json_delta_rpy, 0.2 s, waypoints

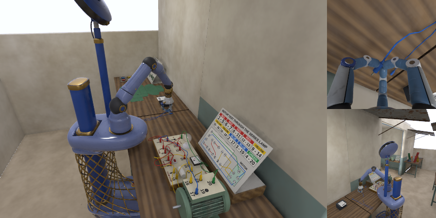R 369 392 110, 1 0 -100, -47 88 0, 7, tips 0 -13 131, 8 8 131, -6 8 130. Base. Camera 387 -1017 909, -4 88 -48, 100 5 1

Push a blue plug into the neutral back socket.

{"arm": {"position": {"x": -9.1, "y": -55.7, "z": 24.7}, "rotation": {"roll": -0.7, "pitch": 0.4, "yaw": 7.5}, "grip": 0.00, "thumb": {"thumb_x": 0.0, "thumb_y": 10.2, "thumb_z": -6.6}, "index": {"index_x": -8.9, "index_y": -8.0, "index_z": -7.9}, "middle": {"middle_x": 6.5, "middle_y": -8.5, "middle_z": -7.4}}, "base": {"forward": -0.1, "left": 0.1, "turn_left": 0.0}}
